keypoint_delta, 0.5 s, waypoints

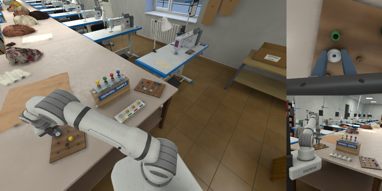R -579 698 306, 0 100 0, 71 -1 71, 27. Base. Camera 730, 0 73 69, 100 0 0

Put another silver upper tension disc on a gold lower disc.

R510475506508500506492500490 B501500500
